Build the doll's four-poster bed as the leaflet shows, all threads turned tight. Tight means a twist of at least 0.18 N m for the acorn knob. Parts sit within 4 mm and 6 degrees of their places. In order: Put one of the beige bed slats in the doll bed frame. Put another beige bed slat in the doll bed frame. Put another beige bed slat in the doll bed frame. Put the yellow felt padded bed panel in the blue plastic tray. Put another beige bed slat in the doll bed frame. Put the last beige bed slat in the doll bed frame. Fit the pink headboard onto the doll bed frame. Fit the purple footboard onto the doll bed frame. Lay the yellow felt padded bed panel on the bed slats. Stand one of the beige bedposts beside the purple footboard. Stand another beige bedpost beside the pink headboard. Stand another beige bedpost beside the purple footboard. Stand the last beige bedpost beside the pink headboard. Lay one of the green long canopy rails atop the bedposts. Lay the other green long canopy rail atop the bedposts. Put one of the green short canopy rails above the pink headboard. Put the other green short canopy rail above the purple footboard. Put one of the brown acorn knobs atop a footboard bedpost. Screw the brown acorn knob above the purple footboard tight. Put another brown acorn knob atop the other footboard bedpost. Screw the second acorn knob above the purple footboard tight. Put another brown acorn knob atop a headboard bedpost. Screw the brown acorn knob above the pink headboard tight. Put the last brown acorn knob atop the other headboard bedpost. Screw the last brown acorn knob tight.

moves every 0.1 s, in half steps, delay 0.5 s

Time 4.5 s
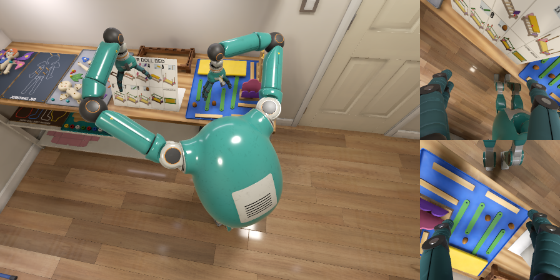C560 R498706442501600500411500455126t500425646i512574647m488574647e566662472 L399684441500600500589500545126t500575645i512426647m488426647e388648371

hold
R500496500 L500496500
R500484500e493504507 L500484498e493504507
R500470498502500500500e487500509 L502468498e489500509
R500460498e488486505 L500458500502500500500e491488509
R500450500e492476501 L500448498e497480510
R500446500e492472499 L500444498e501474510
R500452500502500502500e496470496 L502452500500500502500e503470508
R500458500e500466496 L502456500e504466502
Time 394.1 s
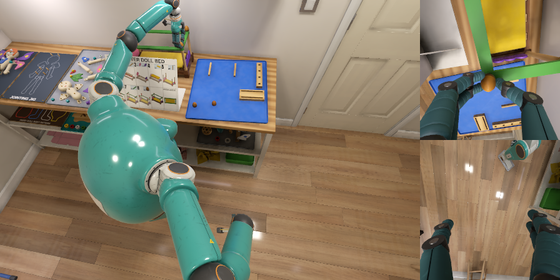C560 R517741277500600500497500600126t500425646i512574647m488574647e495621239 L447696527500600500555500583017t500517645i512483646m488482646e396653475

L499500496500612500500i500507498m500508498
L499500496500612500500t500489496i500508498
L499500498500612500500
L499500498500612500500
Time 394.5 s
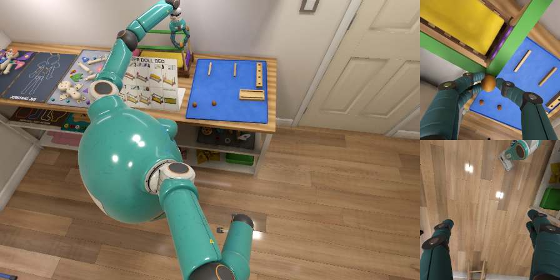C560 R517741277500600500497500600126t500425646i512574647m488574647e495621239 L447696527500600500599500515017t500517645i512484646m488482646e396652475

L499500498502610499500
L498500499502610499500t500491496i500507497
L496500499501612502500t500491497m500508498
L498500499501612502500t500492497m500507498
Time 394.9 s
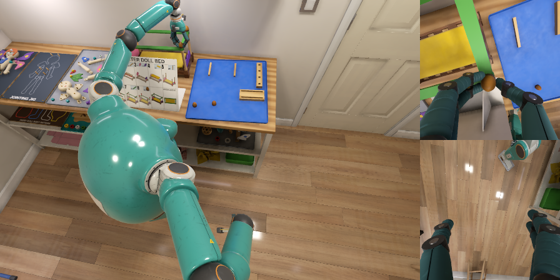C560 R517741277500600500497500600126t500425646i512574647m488574647e495621239 L447696526500600500570500429017t500517645i512483647m488482646e395652475

L498500499500612500500
L498500499500604500500t500491497
L498500501500566500500t500490496m500508497
L500500500500524500500
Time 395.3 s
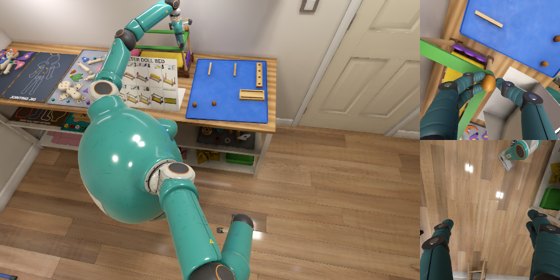C560 R517741277500600500497500600126t500425646i512574647m488574647e495621239 L447696526500600500506500400017t500517645i512483646m488482646e394651475

L500500500
Li500508497m500509497
Lt500492497i500506498m500507498
L500500500500494500500t500497499i500502499m500502499
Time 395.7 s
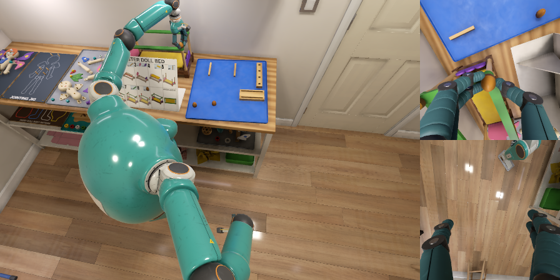C560 R517741277500600500497500600126t500425646i512574647m488574647e495621239 L446696526500600500441500420017t500517645i512483646m488482646e394651475

L501500502500482500500t500501500i500499500m500499500
L502500501500442500500t500502500i500498500m500498500
L502500499500404500500t500503500i500497500m500497500e504508501
L502500499499386498500t500504500i500496500m500496500
L502500501499382498500
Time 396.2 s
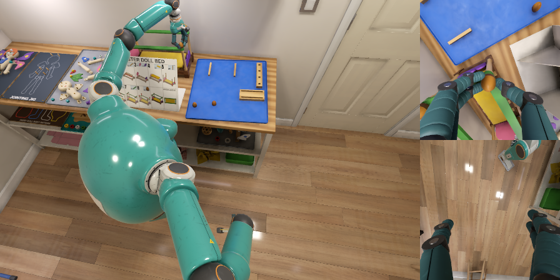C560 R517741277500600500497500600126t500425646i512574647m488574647e495621239 L446696526500600500440500420018t500517645i512483646m488482646e394651475

L502500501500380500500t500503500m500499500
L502500501498380501500
L501500502499380498500i500499500
L501498502499380498500t500501500
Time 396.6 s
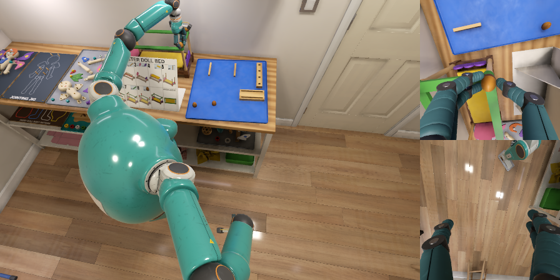C560 R517741277500600500497500600126t500425646i512574647m488574647e495621239 L447696526500600500486500401023t500520645i512481646m488479646e394652475

L499500502500382500500
L501500502498382501500
L499500502498380499500
L499498502499380498500
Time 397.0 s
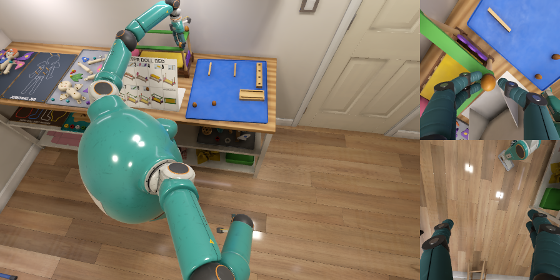C560 R517741277500600500497500600126t500425646i512574647m488574647e495621239 L447696526500600500569500427028t500523645i512478646m488477646e395652475

L498500501500382500500
L498500501498382501500
L498500501498380501500
L498500501500380500500e502510499
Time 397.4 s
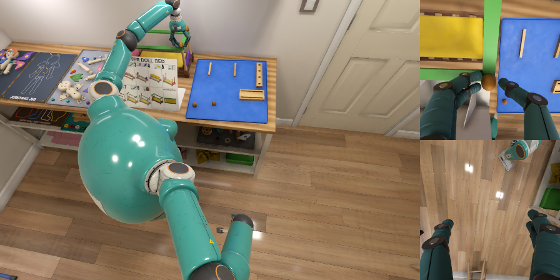C560 R517741277500600500497500600126t500425646i512574647m488574647e495621239 L447696527500600500600500507029t500524645i512478646m488477646e396653475

L498500501500382500500
L499500498499382498500
L499500498499380498500
L498500499498380501500
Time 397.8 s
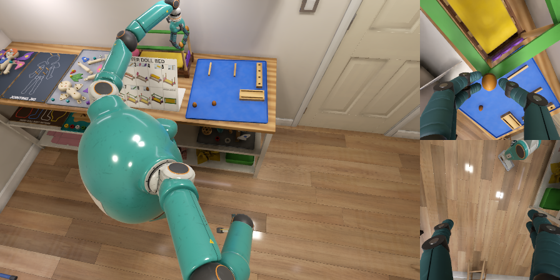C560 R517741277500600500497500600126t500425646i512574647m488574647e495621239 L447696527500600500557500582029t500524645i512478646m488477646e396653475

L498500499498380501500
L499500498499382498500
L499500498499382498500
L499500498498388499500
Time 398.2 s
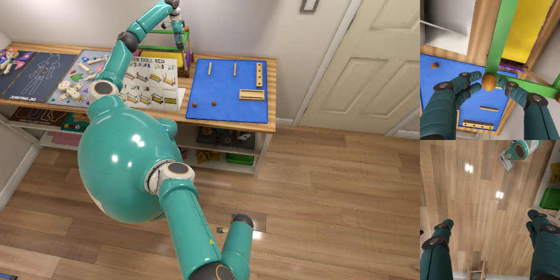C560 R517741277500600500497500600126t500425646i512574647m488574647e495621239 L447696527500600501472499596029t500524645i512478646m488477646e395655475

L502500499498430501500
L500500500500474500500
hold
hold
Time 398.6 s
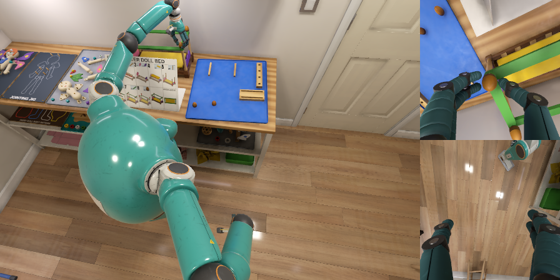C560 R517741277500600500497500600126t500425646i512574647m488574647e495621239 L446696527500600501408500539029t500524645i512478646m488477646e395655475

L500500500500502500500t500496500i500504500m500503500
L498500501500504500500t500495500m500504500
L499500502500508500500i500505500
L499500502500520500500t500495500i500505500m500504500
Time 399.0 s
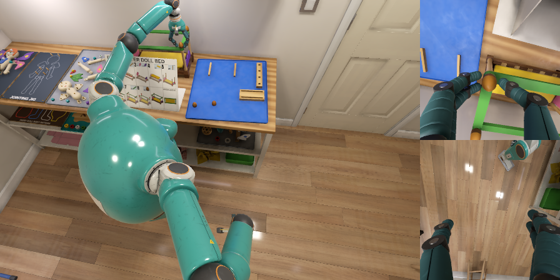C560 R517741277500600500497500600126t500425646i512574647m488574647e495621239 L446696526500600500400500497029t500524645i512478646m488477646e395656475

L499500502500556500500m500504500
L499500502501592502500t500499500i500501500m500501500
L501500502502608501500t500488495i500508497m500508497
L501500504502612499500t500478489i500517493m500517493
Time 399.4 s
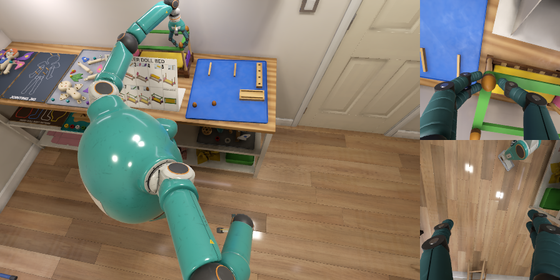C560 R517741277500600500497500600126t500425646i512574647m488574647e495621239 L446696527500600500400500500022t500520645i512481646m488480646e395656475

L501500504500612500500t500473485i500521490m500521491
L502500501501614502500t500474486i500521490
L504498501502614501500t500473485i500523490m500523490
L502498501502612499500t500475487i500521491m500522491
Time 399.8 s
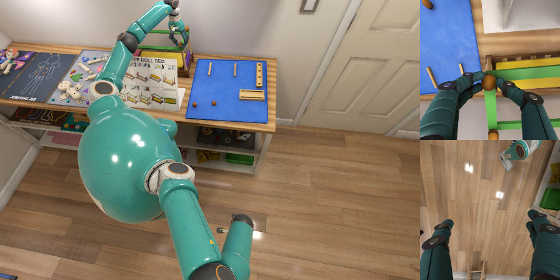C560 R517741277500600500497500600126t500425646i512574647m488574647e495621239 L446696527500600500417500556019t500518646i512482647m488481647e395655475

L502500499500612500500t500480491i500516494m500517494
L502500499501612502500
L502500499502612501500
L502500499502610499500t500480491
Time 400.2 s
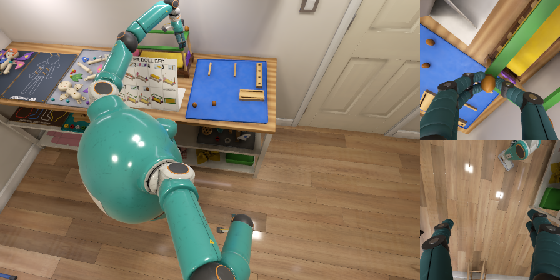C560 R517741277500600500497500600126t500425646i512574647m488574647e495621239 L446696527500600500476500597016t500516644i512484646m488482646e396654475

L502500499500590500500
L501500498500570500500
L501500498500560500500
L499500498500558500500
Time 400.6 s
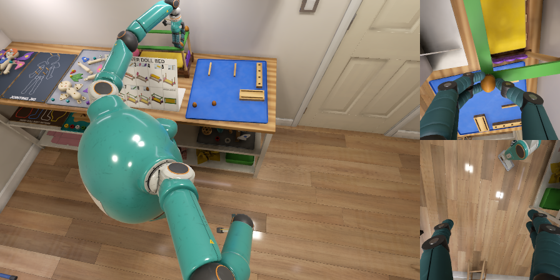C560 R517741277500600500497500600126t500425646i512574647m488574647e495621239 L447696528500600500556500583016t500516644i512484646m488482646e396653475

L499500498502556499500
L500500500502556499500
L500500500501556502500
L499500498501558502500t500477489i500518493m500519493
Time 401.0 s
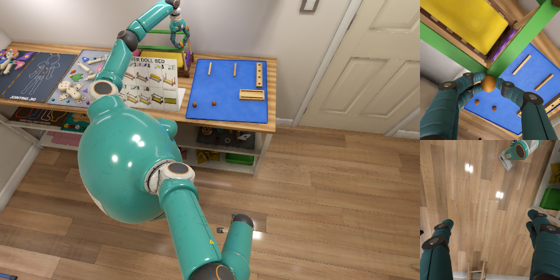C560 R517741277500600500497500600126t500425646i512574647m488574647e495621239 L447696527500600500594500534016t500516645i512484646m488482646e396652475

L498500499500558500500t500474487i500520491m500521491
L498500499500558500500t500472485i500523490m500523490
L498500499500556500500i500522490
L498500499500554500500
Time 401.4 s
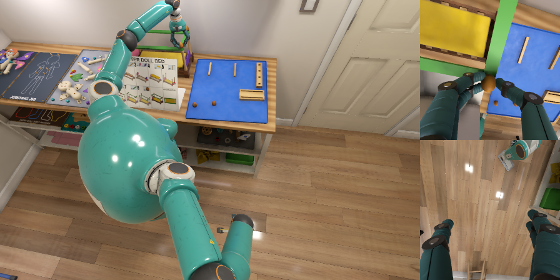C560 R517741277500600500497500600126t500425646i512574647m488574647e495621239 L447696527500600500600500493016t500516645i512484646m488482646e396652475

L498500499500542500500i500520491
L498500501500528500500
L496500501500520500500t500473486
L496500501502520499500
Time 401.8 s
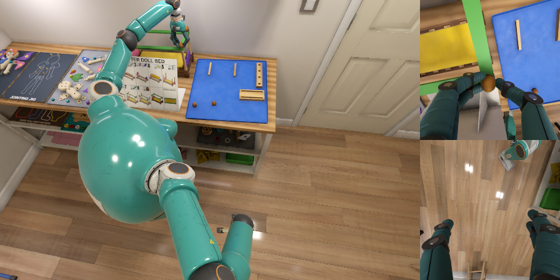C560 R517741277500600500497500600126t500425646i512574647m488574647e495621239 L447696527500600500587500452015t500516645i512485646m488482646e396652475

L496500501502520499500
L496500501501518502500i500519492m500521491
L496500501501518502500
L496500501500520500500
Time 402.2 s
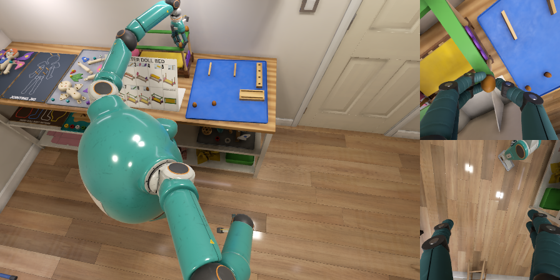C560 R517741277500600500497500600126t500425646i512574647m488574647e495621239 L448696526500600500571500430015t500516644i512485646m488483646e395652475

L496500501500520500500t500474487
L496500501501520502500
L496500501501520502500
L498500501500522500500t500475488i500519492m500519492
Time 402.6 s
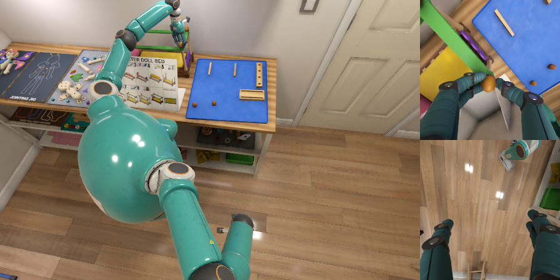C560 R517741277500600500497500600126t500425646i512574647m488574647e495621239 L447696526500600500560500420015t500516645i512485646m488483646e395652475

L498498501500534500500
L496498501500546500500t500476488m500518492
L498498501500540500500i500518492
L498498501500528500500m500516493
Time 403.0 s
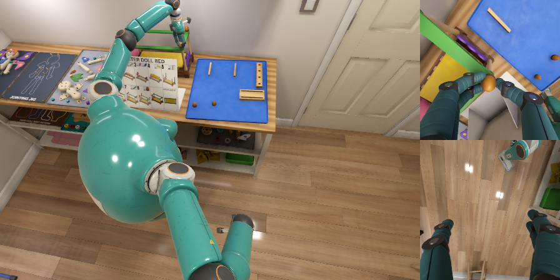C560 R517741277500600500497500600126t500425646i512574647m488574647e495621239 L447697526500600500548500412015t500516645i512485646m488484646e395652475

L500500500500492500500t500477488
hold
hold
hold
